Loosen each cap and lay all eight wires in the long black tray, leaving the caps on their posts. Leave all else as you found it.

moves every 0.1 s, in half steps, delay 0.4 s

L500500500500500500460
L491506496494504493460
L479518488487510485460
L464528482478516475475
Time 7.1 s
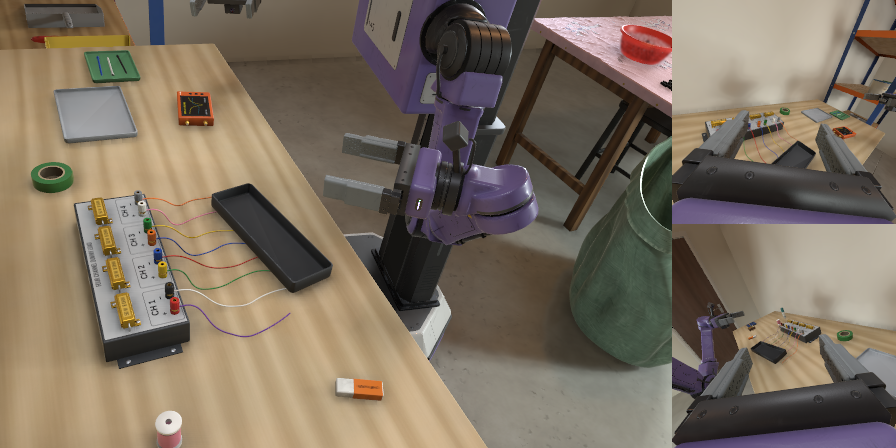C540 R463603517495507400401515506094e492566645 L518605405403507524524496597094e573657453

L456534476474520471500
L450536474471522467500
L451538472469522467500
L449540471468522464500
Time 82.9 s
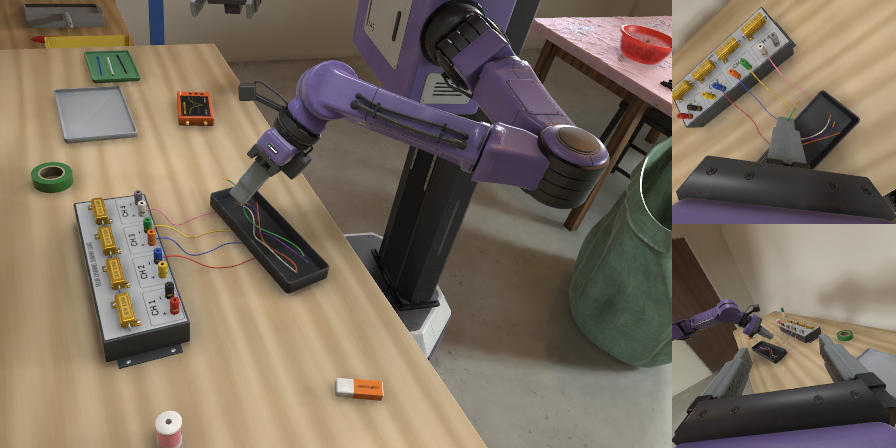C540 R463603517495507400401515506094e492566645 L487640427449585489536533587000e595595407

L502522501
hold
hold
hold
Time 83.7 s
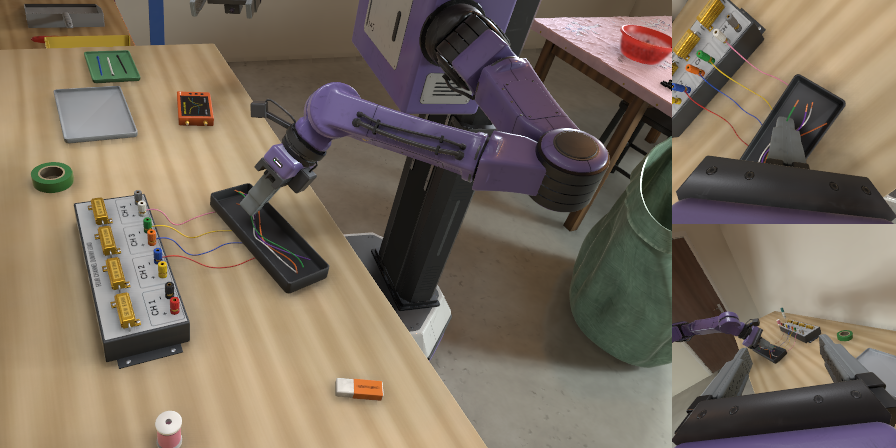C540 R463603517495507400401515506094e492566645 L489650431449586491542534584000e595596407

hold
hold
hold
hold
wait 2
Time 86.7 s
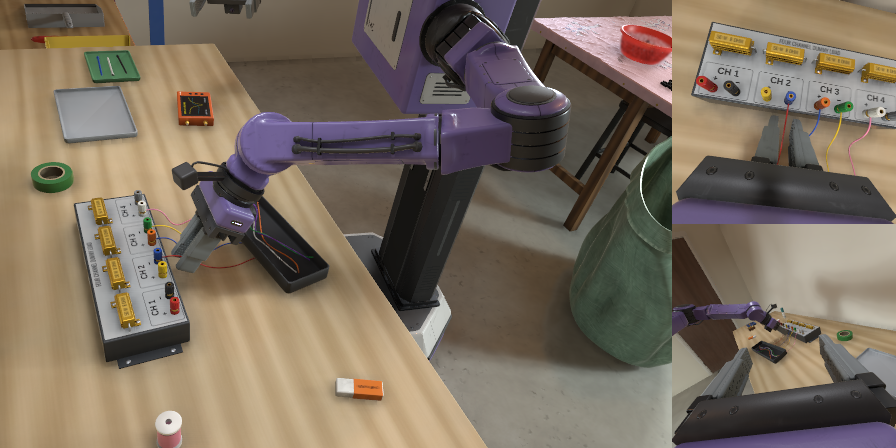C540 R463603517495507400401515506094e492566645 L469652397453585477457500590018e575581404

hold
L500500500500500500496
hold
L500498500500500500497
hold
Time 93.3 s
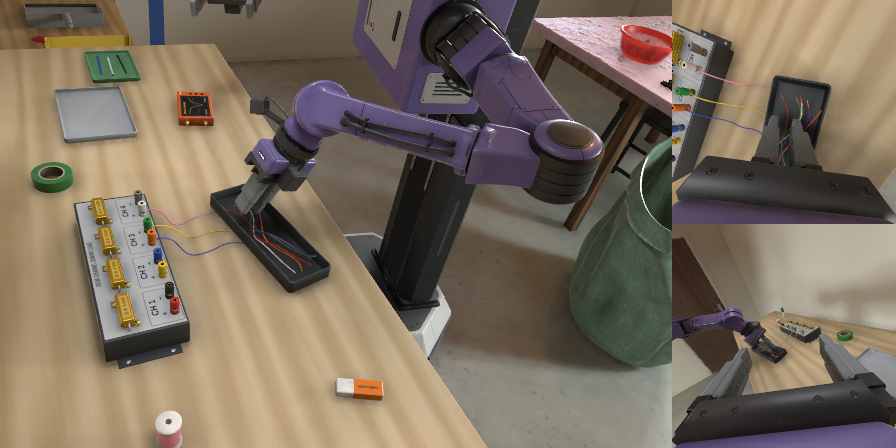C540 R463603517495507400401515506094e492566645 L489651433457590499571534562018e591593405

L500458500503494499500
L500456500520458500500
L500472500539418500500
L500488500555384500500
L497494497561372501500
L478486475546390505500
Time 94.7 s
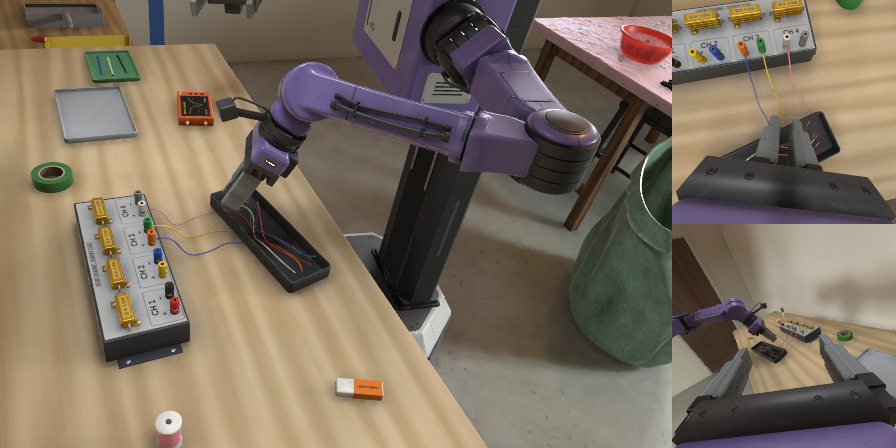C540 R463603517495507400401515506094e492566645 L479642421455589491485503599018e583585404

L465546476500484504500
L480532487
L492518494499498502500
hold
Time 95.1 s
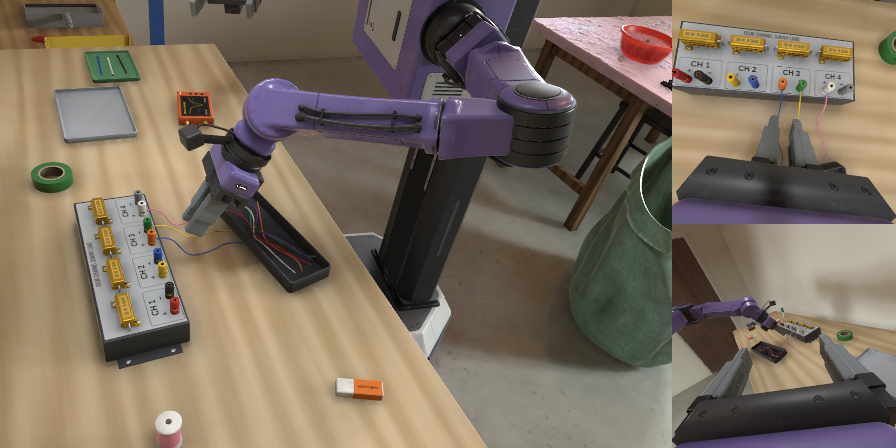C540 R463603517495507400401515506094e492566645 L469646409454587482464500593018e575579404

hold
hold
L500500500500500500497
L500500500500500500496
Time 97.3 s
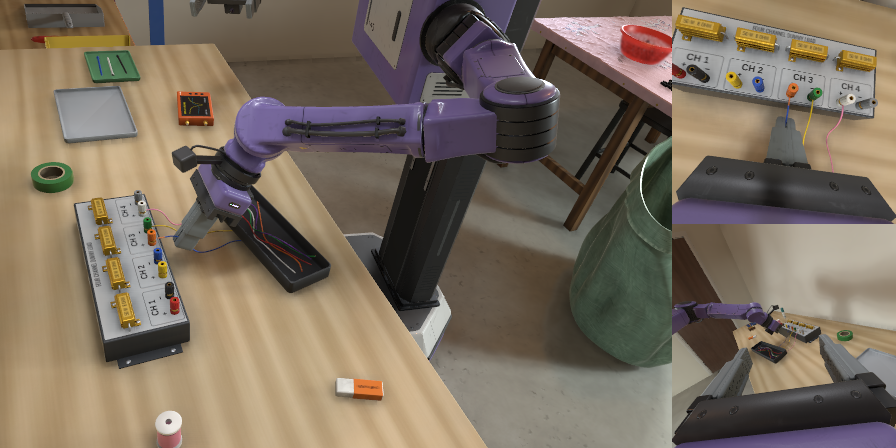C540 R463603517495507400401515506094e492566645 L468652407453586478457500590001e572579404

L453472464
L463470470
L475462478
L485452485
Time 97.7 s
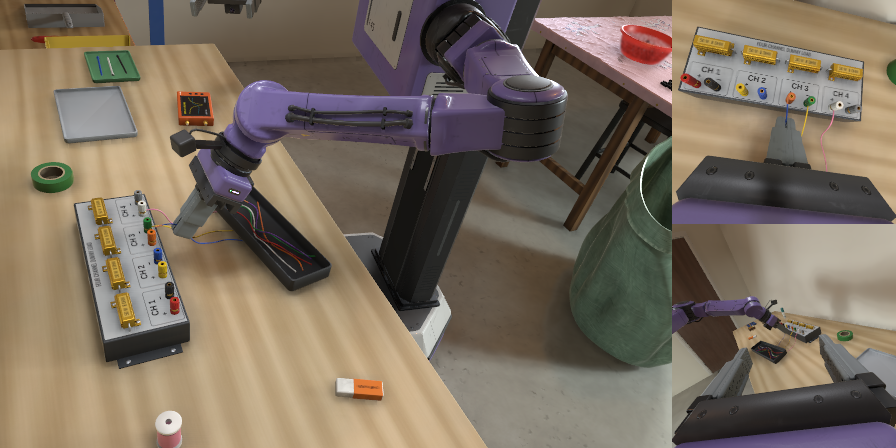C540 R464603517495507400401515506094e492566645 L465643405453586478457500590001e570576404

L491450491
L495460496
hold
hold
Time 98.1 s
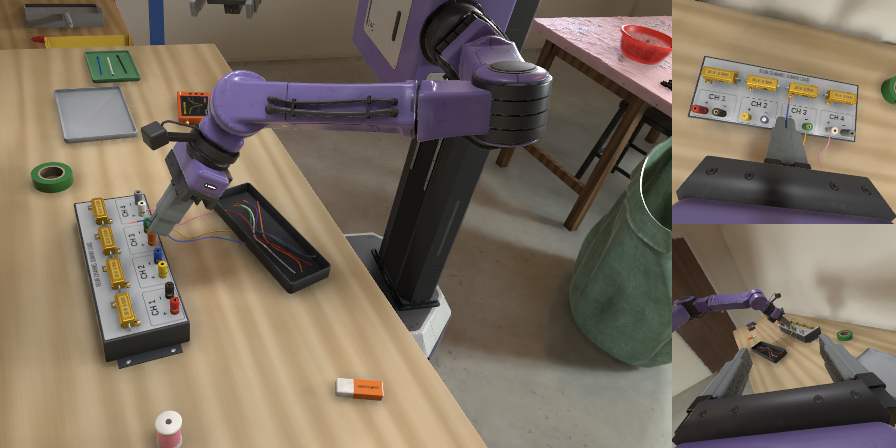C540 R463603517495507400401515506094e492566645 L459639400454586478457500590001e566574405

hold
hold
L511502514495514498500
L525504527490530498500
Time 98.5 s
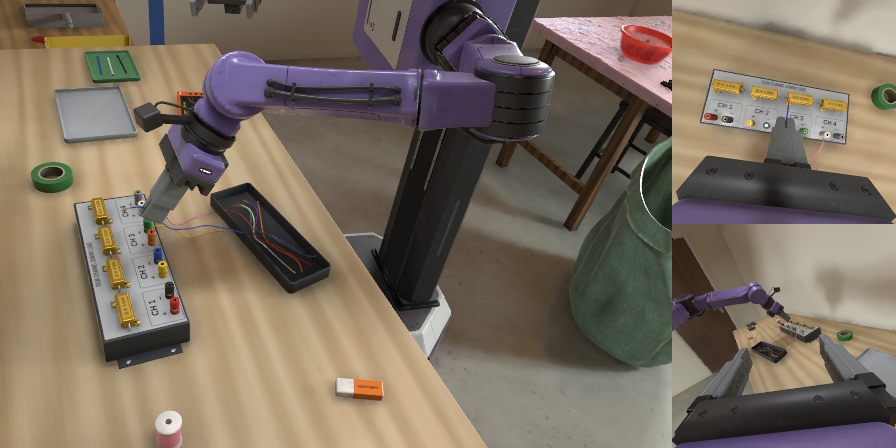C540 R463603517495507400401515506094e492566645 L458633399453586478457500590001e567573405

L538508539486542496500
L542510543485548495500
L543508545485550495500e549538493
L543510545483550495500e546544494
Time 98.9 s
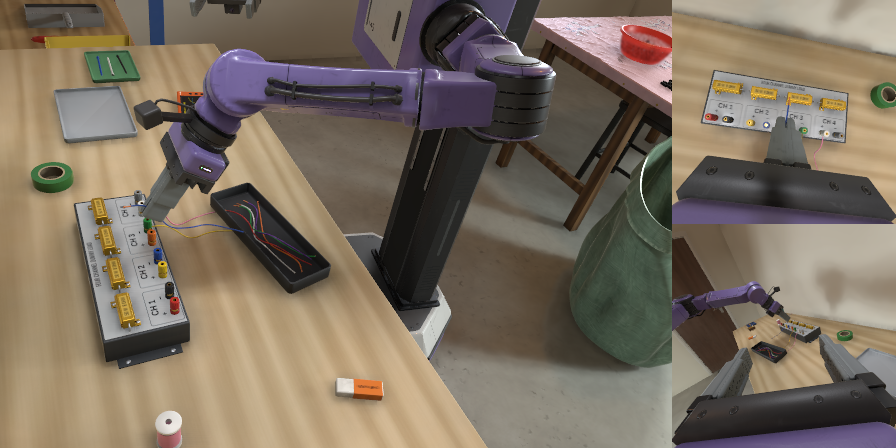C540 R463603517495507400401515506094e492566645 L459633400453586479460501592001e567573405

L543510545483550495500
L543510545483550495500
L543510545484552493500
L543508545485552494500
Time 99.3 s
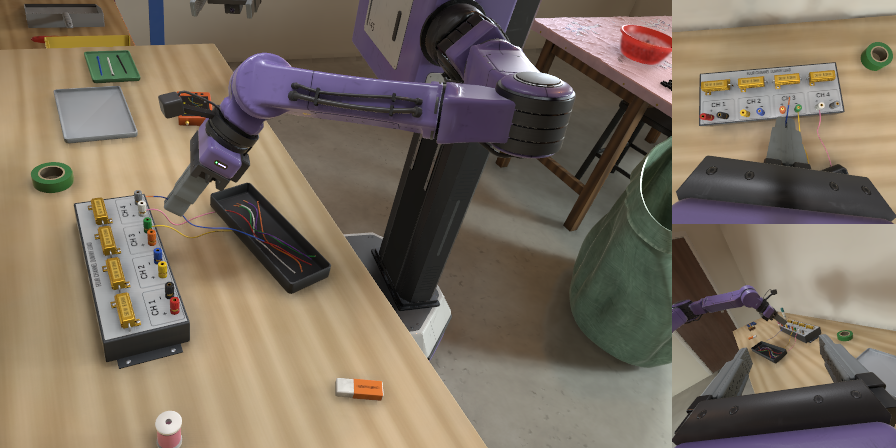C540 R463603517495507400401515506094e492566645 L466634408450585484488511599001e576579404

L543508545485552494500
L545510546485550495500
L543510545485550495500
L545510546483550495500
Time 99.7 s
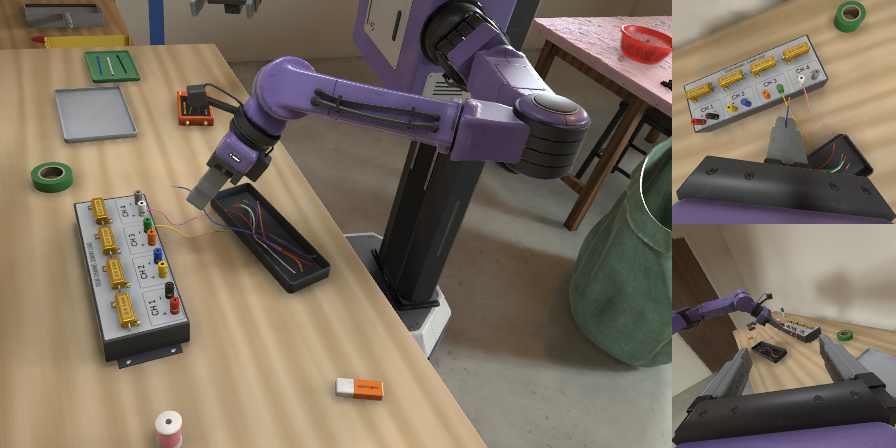C540 R463603517495507400401515506094e492566645 L473636415449586490515520597001e583584404

L543510545483550495500
L545510546483550495500
L544512544484550493500
L544516544485548494500
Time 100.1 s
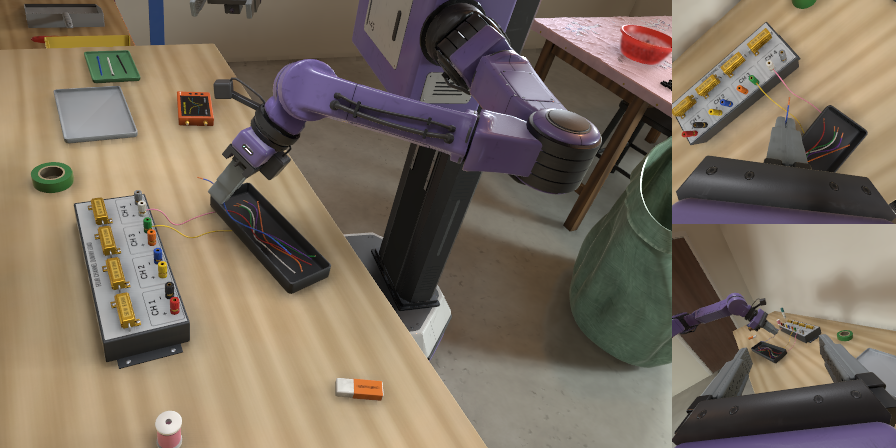C540 R463603517495507400401515506094e492566645 L480637422450587496541527587001e589589405

L538530537489540495500
L530544531493528497500
L520556520
L510556511
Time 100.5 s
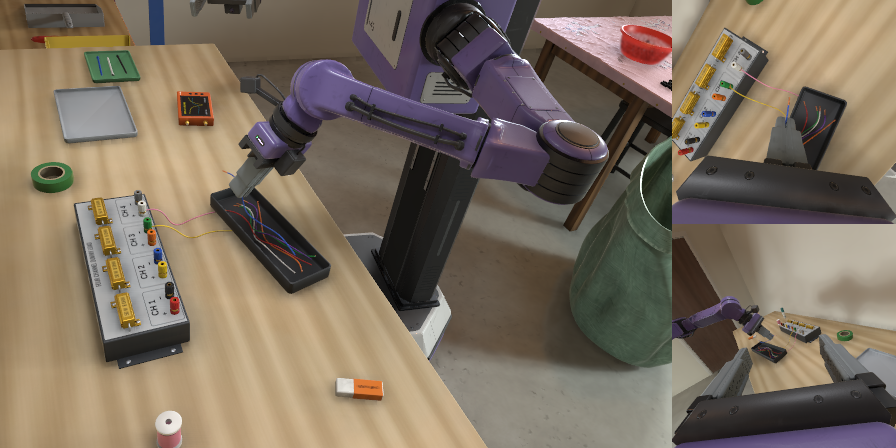C540 R463603517495507400401515506094e492566645 L486639429453588501563533570001e593594406

L505542504
hold
hold
hold
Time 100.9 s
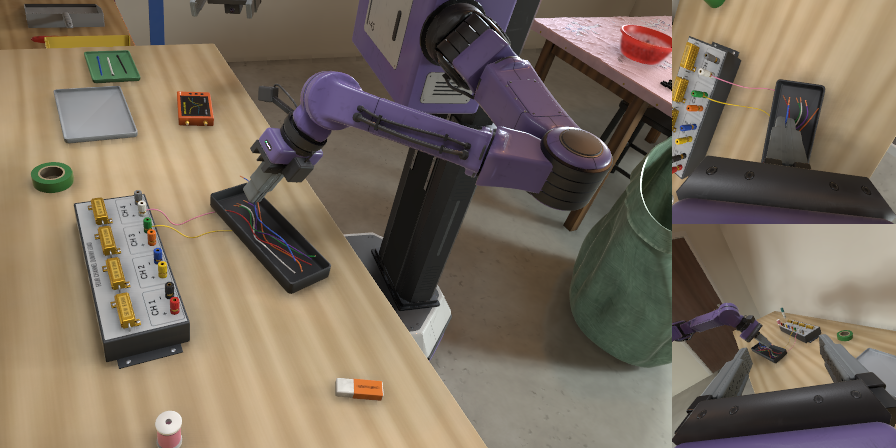C540 R463603517495507400401515506094e492566645 L490647433454589504572534561001e596596407

hold
L500500500500500500517
hold
hold
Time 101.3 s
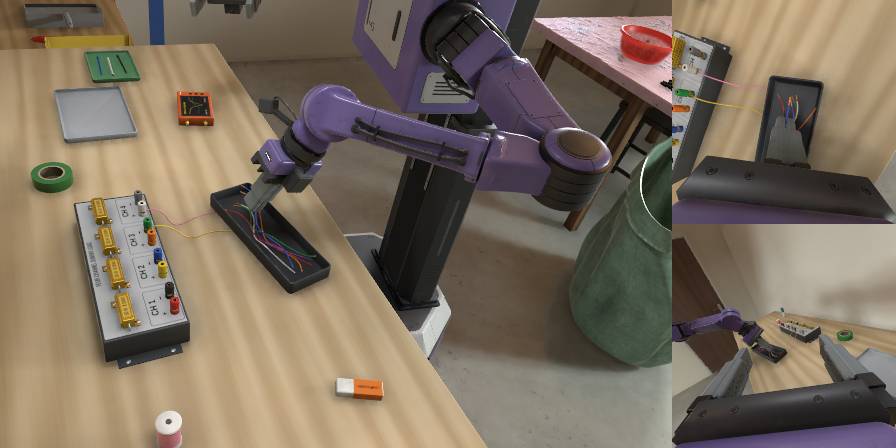C540 R463603517495507400401515506094e492566645 L490650433454589504572534561001e596596407

hold
hold
hold
hold
hold
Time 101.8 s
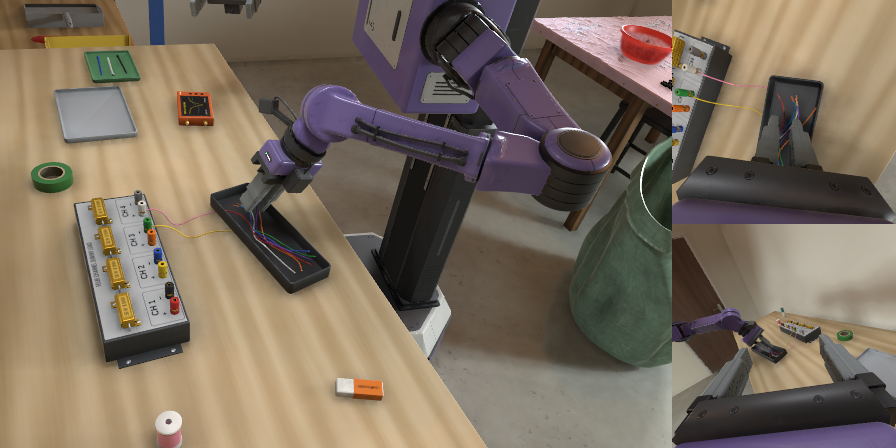C540 R463603517495507400401515506094e492566645 L490650433454589504572534561018e596596407

hold
hold
L500496500
L500476500
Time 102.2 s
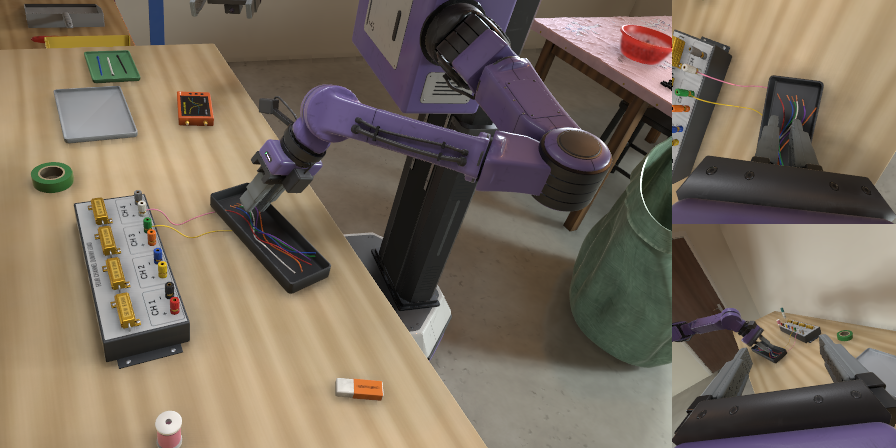C540 R463603517495507400401515506094e492566645 L490650433454589504572534561018e596596407

L500456500503494499500
L500458500521460498500
L500472500542418495500
L500488500560386494500
L495496496564374493500
L474488480549390498500
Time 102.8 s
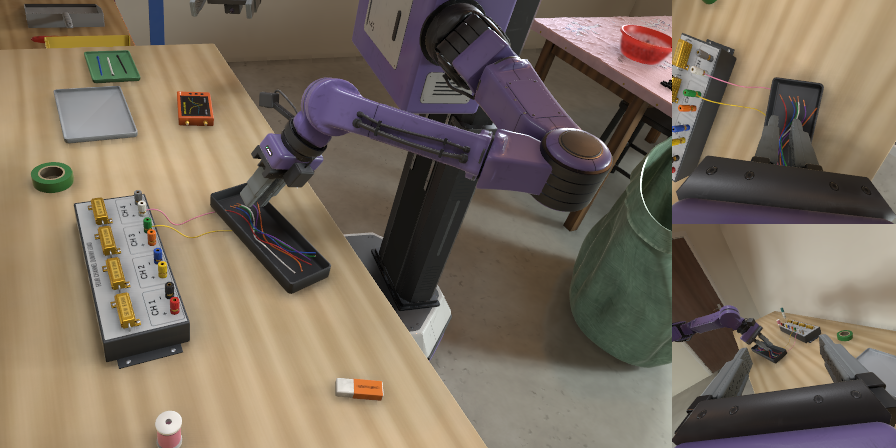C540 R463603517495507400401515506094e492566645 L490646433454589504571534562018e596596407

L448480464528414501500
L421484445511434505500
L406498436504444506500
L400512429499448506500e398424488
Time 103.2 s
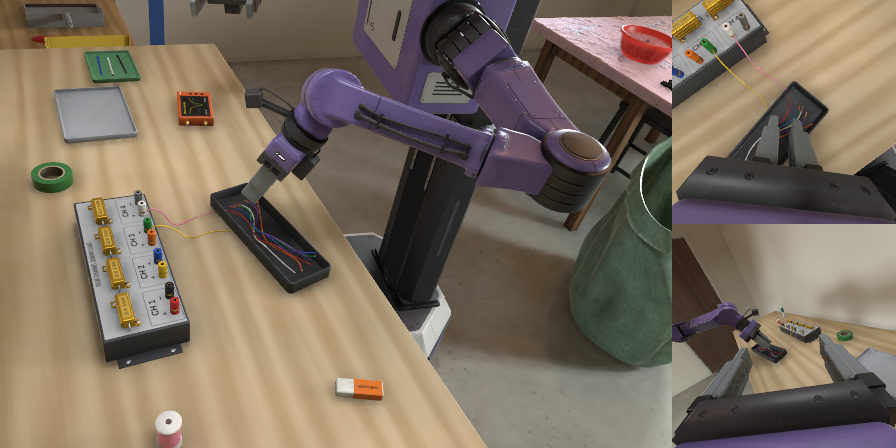C540 R463603517495507400401515506094e492566645 L490643433454589504525508596018e596597407

L400522429499448508500e394432497
L411534439499452508500
L423546451499456508500
L444550464498468505500
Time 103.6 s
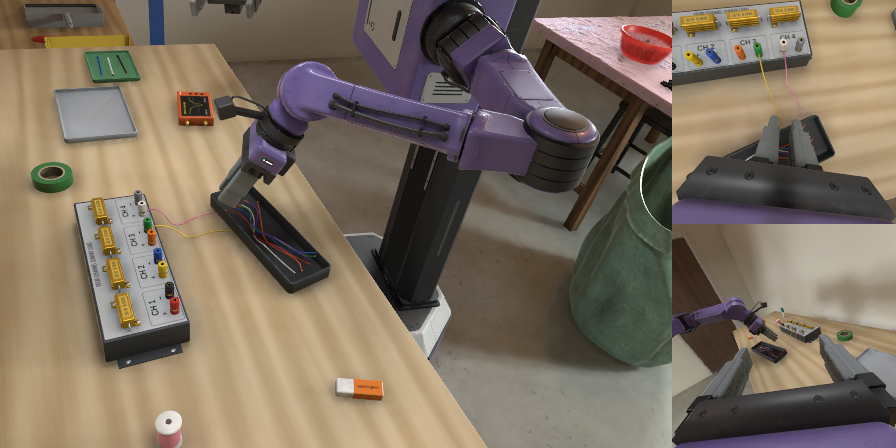C540 R463603517495507400401515506094e492566645 L477642423453588492484500599018e583584404

L461548478498480504500
L477534488
hold
hold
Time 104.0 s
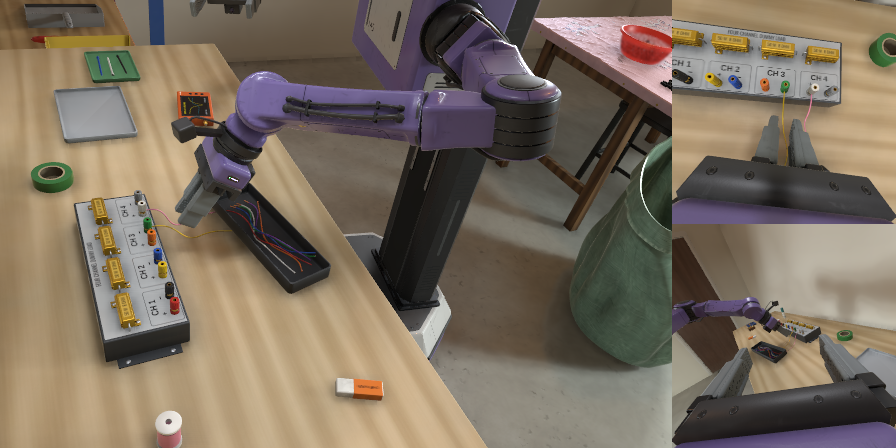C540 R463603517495507400401515506094e492566645 L465647415454587481463500593018e571578404

hold
hold
L502500501500500500497
L502500501500500500496
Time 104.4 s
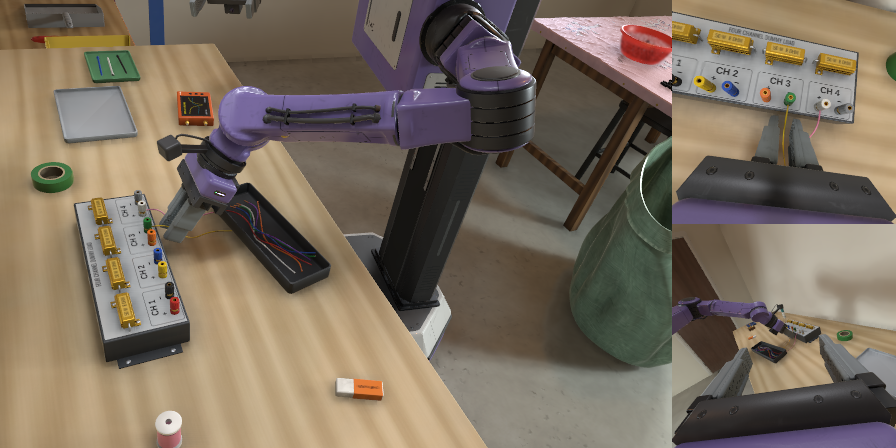C540 R463603517495507400401515506094e492566645 L461652413454586478457500590018e563577405

hold
L500500500500500500497
hold
L500500500500500500497
hold
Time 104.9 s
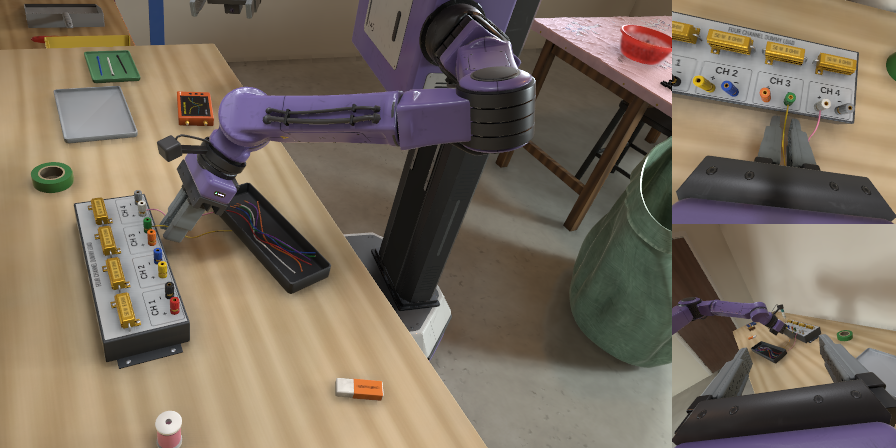C540 R463603517495507400401515506094e492566645 L461652413454586478457500590014e564577405

L500500500500500500497
hold
hold
L502500501
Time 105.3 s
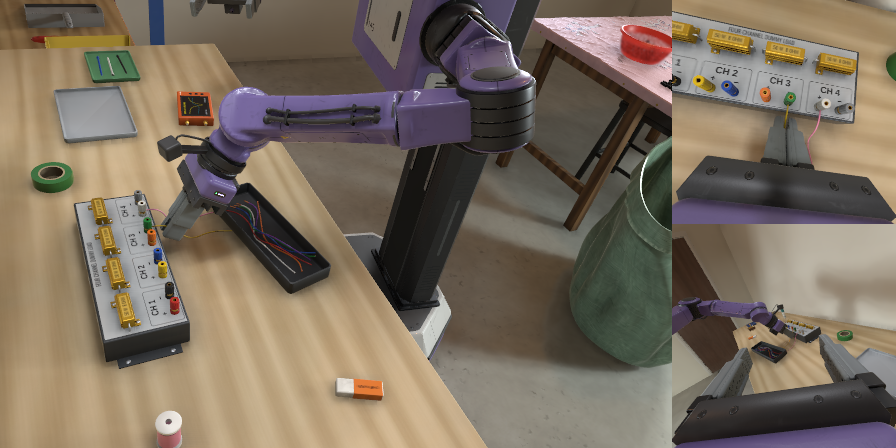C540 R463603517495507400401515506094e492566645 L461652413454586478457500590006e563577405

L511500505
L520498509
L526496511
L524490511
L513468506e518490499
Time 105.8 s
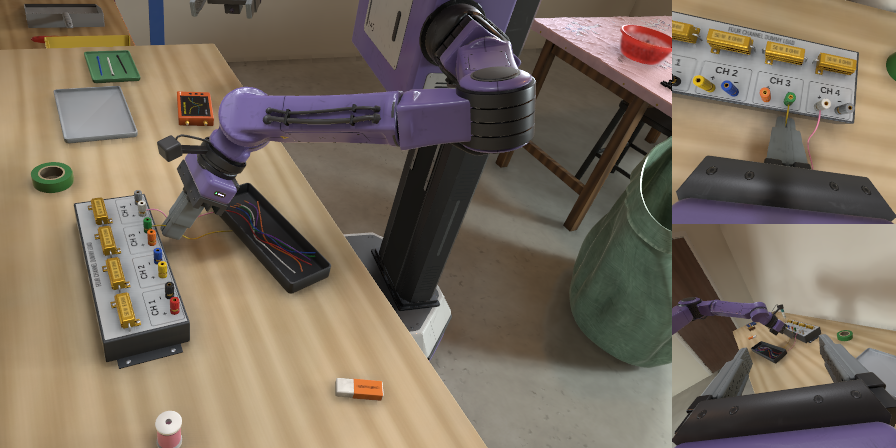C540 R463603517495507400401515506094e492566645 L461652413454586478457500590001e563577405

L493446501
L458438492
L429442484
L417450481
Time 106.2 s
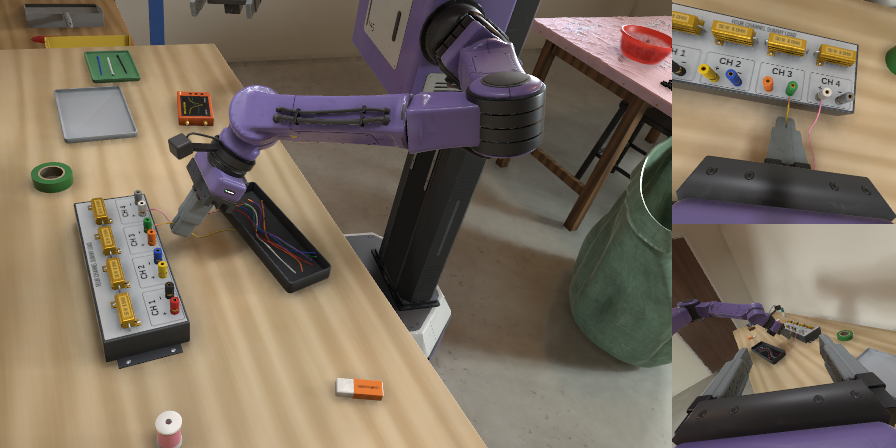C540 R463603517495507400401515506094e492566645 L465652414454586478457500590001e567578404

L426454485
L450448489
L474444495
L490454498
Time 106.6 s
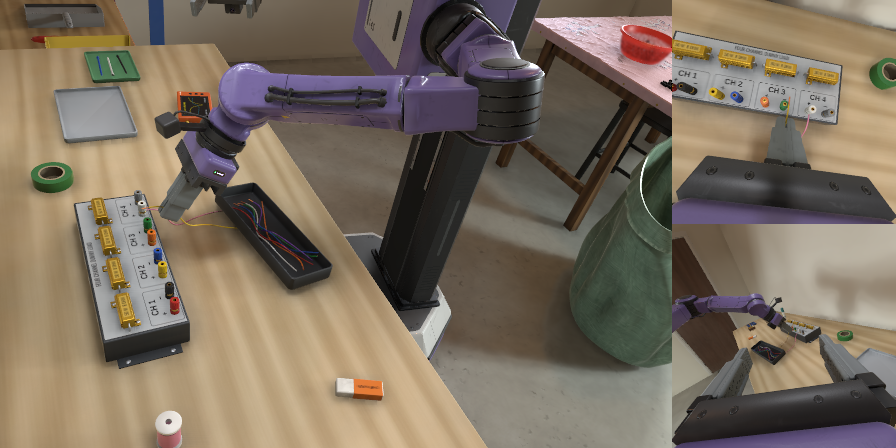C540 R464603517495507400401515506094e492566645 L459643413454586478457500590001e564574405

L496472498
hold
hold
hold
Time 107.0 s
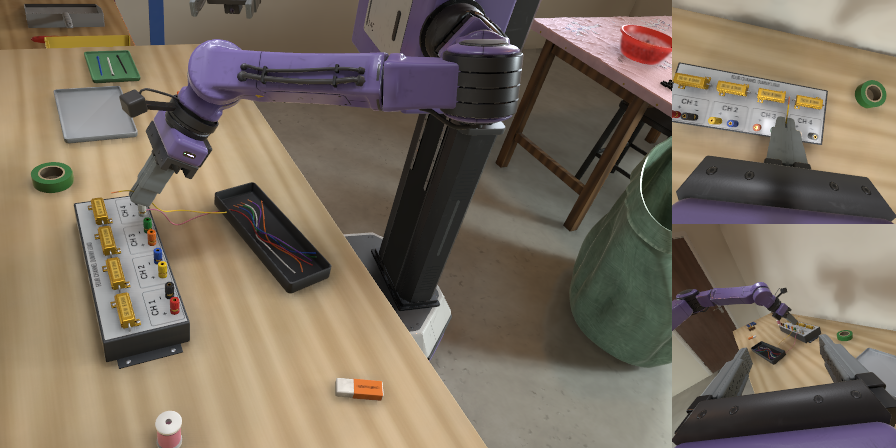C540 R463603517495507400401515506094e492566645 L451635411454586478457500590001e557570407

hold
L514502508496516498500
L528504517490532498500
L541506525486544496500
L547506527486550498500
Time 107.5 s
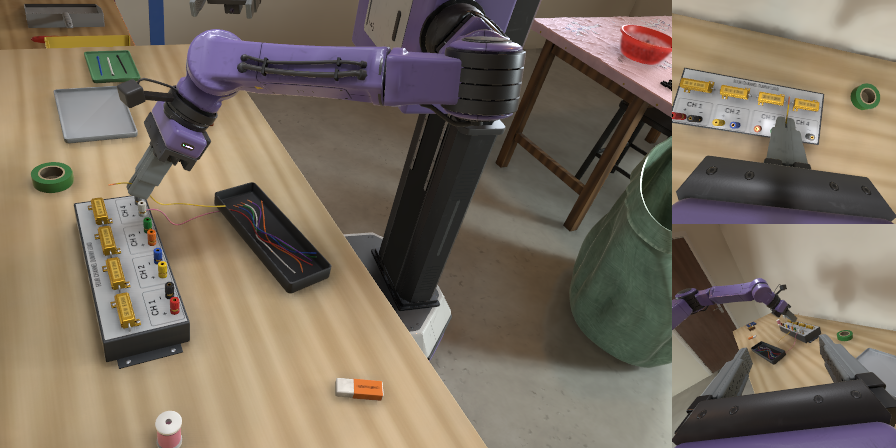C540 R463603517495507400401515506094e492566645 L451633411454586478457500590001e557569408

L549506528486552496500
L547508527485552495500
L547508527485552495500
L546508529484552497500
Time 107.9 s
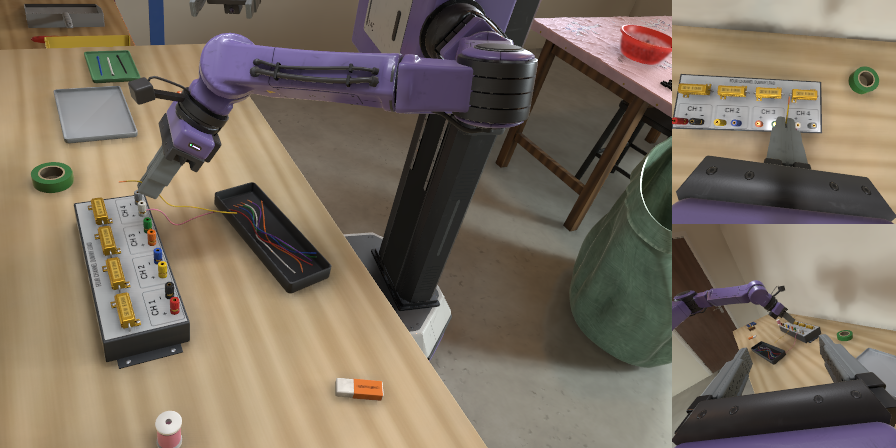C540 R463603517495507400401515506094e492566645 L455633413452585481471505596001e561571407

L549508528486552498500
L549508528486552498500
L549508528485552495500
L549508528485552495500
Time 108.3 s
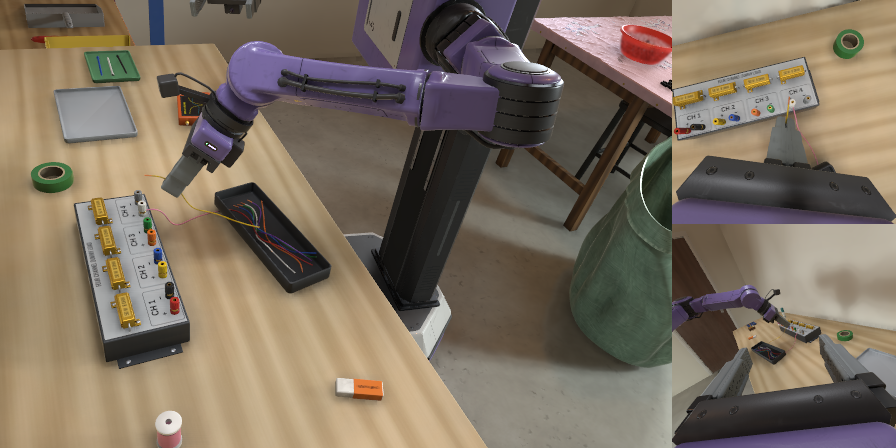C540 R463603517495507400401515506094e492566645 L462634418449585488499513599001e570574405

L549508528485552495500
L551508529485552495500
L551508529485552495500
L551510529485552495500
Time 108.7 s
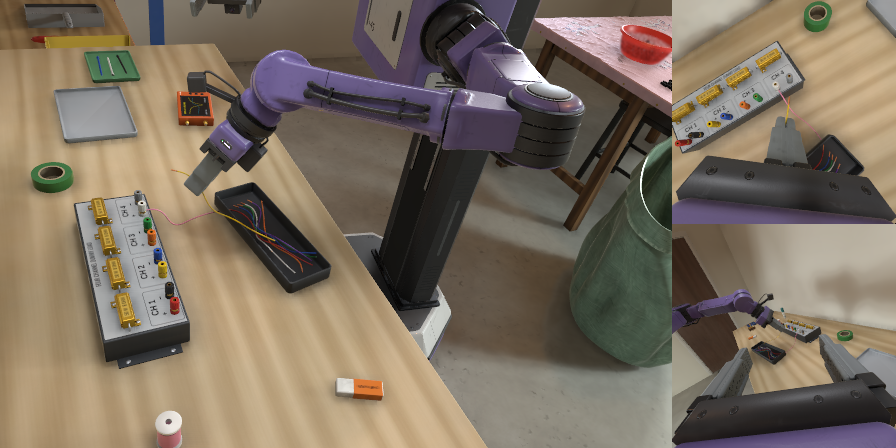C540 R463603517495507400401515506094e492566645 L470636423448585496530522593001e580581404

L549508528486552498500
L550508526486552498500
L551510527485552495500
L550514526485550495500
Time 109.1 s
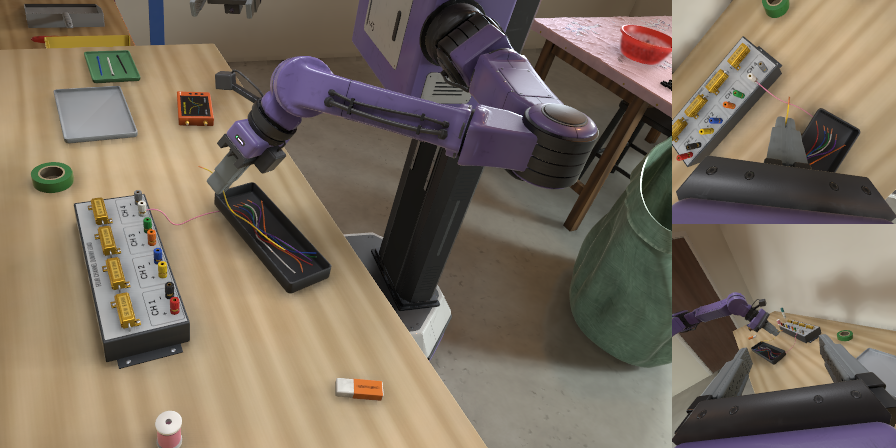C540 R463603517495507400401515506094e492566645 L477637426450586502552528581001e585586404

L544528524488540497500
L535542520492528499500e524518511
L523554512
L513554506
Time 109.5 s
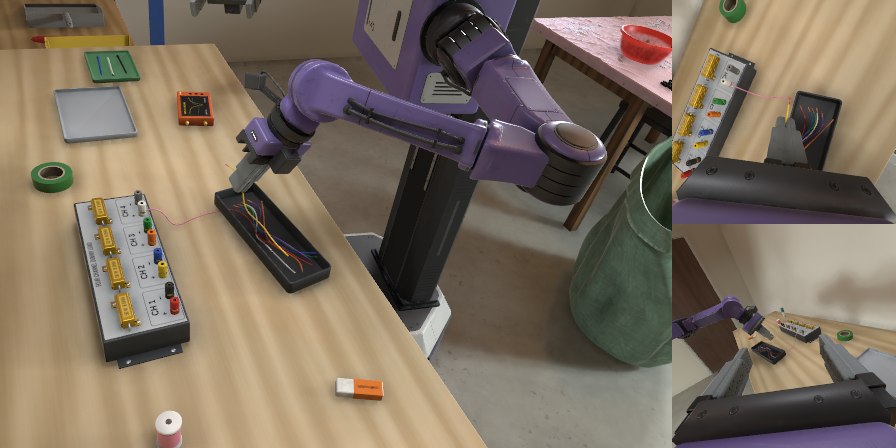C540 R463603517495507400401515506094e492566645 L486639431453588510574533558001e593594406

L505540502
L502524501
hold
hold
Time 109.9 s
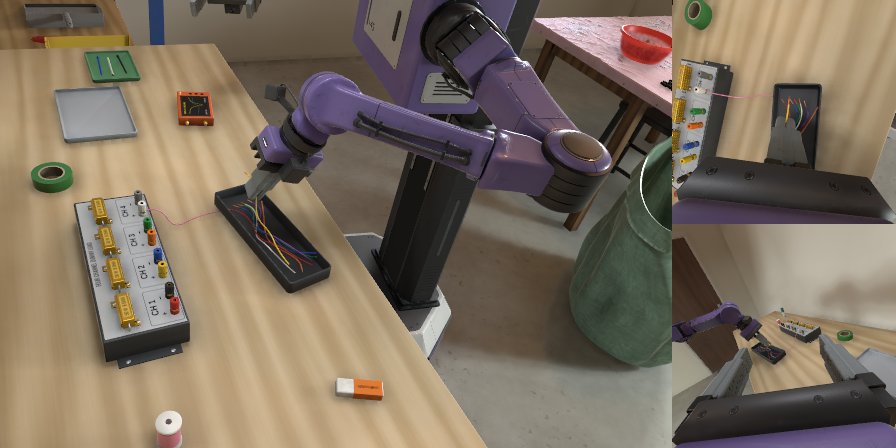C540 R463603517495507400401515506094e492566645 L490645434455589512581535547001e596597407

hold
hold
L500500500500500500517
hold
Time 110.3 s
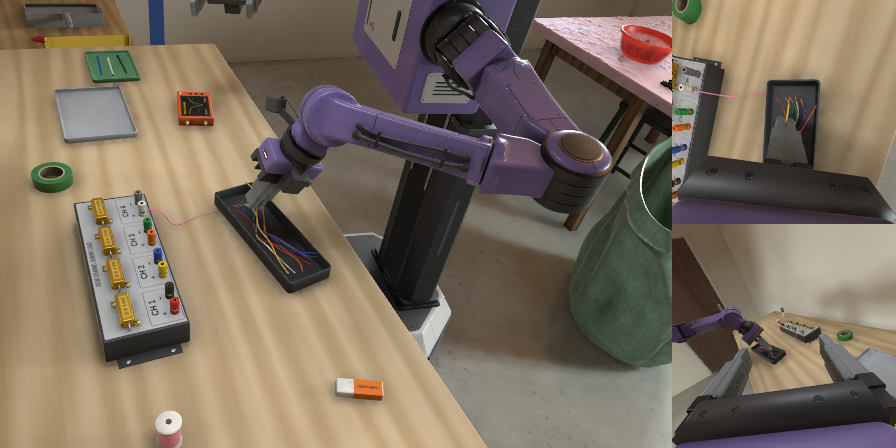C540 R463603517495507400401515506094e492566645 L491649434455589512581535547001e597597407

hold
hold
hold
hold
hold
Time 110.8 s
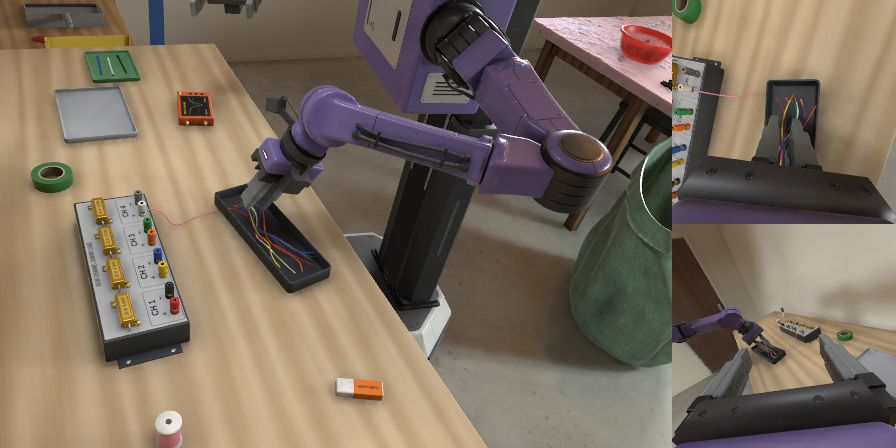C540 R463603517495507400401515506094e492566645 L491649434455589512581535547018e597597407

hold
hold
hold
hold
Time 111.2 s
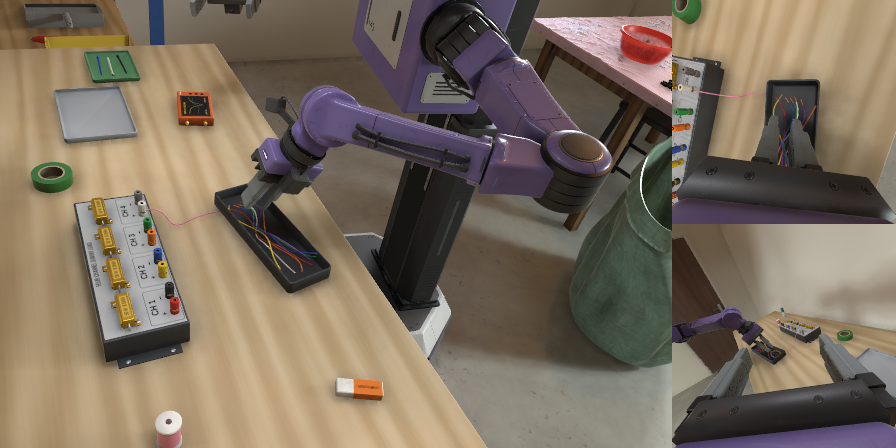C540 R463603517495507400401515506094e492566645 L491649434455589512581535547018e597597407

L500476500
L500456500503494497500
L500454500520460494500
L500472500541420487500
L500488500557386484500
